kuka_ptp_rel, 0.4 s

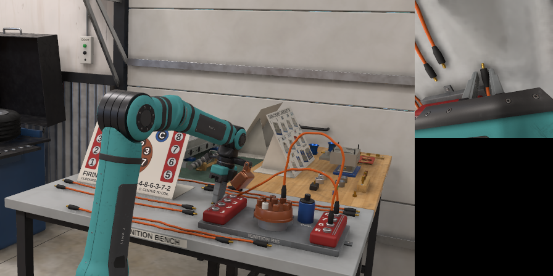R joints 5 5 103 5 81 88, 660 -28 23, -15 10 -98, 99 -5 -16, 24. Base. Camera -795 -722 539, 87 45 -18, 46 -88 5

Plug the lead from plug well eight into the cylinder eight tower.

PTP_REL {A1 0.02, A2 0.02, A3 -0.02, A4 0.01, A5 0.06, A6 -0.03}
GRIP(0.0)
